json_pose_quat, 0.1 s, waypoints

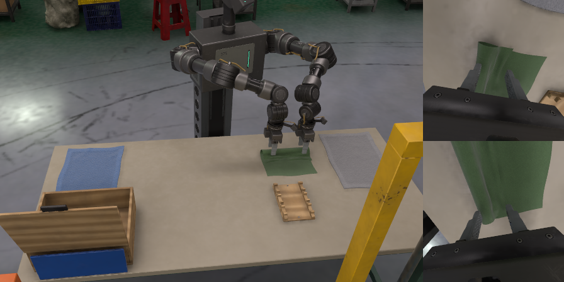R 564 -8 57, 1 0 -100, 95 -31 1, 50. L 609 130 56, 0 0 -100, 95 -31 0, 50. Base. Camera 1757 -858 1259, -71 32 -63, 40 92 1
{"right": {"position": [0.564, -0.008, 0.057], "rotation": [0.003, 0.810, 0.587, 0.001], "gripper": 0.050}, "left": {"position": [0.609, 0.130, 0.056], "rotation": [0.000, 0.809, 0.588, 0.002], "gripper": 0.050}, "base": [0.000, 0.000, 0.000]}

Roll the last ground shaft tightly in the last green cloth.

{"right": {"position": [0.546, -0.002, 0.057], "rotation": [0.001, 0.810, 0.587, 0.002]}, "left": {"position": [0.590, 0.136, 0.055], "rotation": [0.000, 0.805, 0.593, 0.003]}}
